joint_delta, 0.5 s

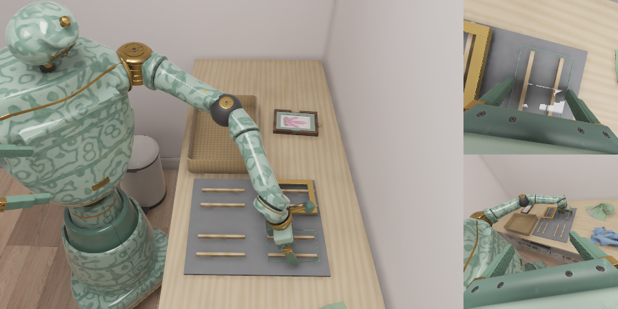R joints 83 59 -25 115 -83 99 -35, 390 -181 475, 12 85 -51, 97 -22 -14, 110. L joints 90 22 -106 47 -127 77 57, 680 293 32, 25 25 -94, 71 -71 0, 104. Torso joints 298. Base. Camera 994 -254 1028, -50 48 -72, 70 72 0

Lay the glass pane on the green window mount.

R501499500501500500502500 L528536493562494523510497 B500500500
